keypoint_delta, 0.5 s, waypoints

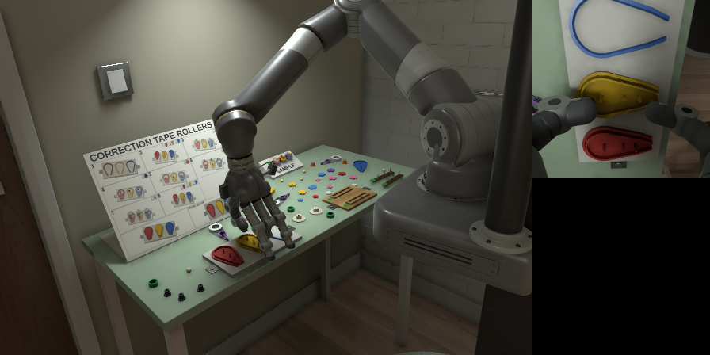R -71 528 894, 6 100 -1, 64 -5 -77, 44, tips 0 -35 158, 30 102 173, 0 33 161, -30 102 173. Base. Camera 569, -3 39 92, 100 7 0

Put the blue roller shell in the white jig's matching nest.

R513443562525501511465500474t500499500i500522485m500502500r500522485 B500500500
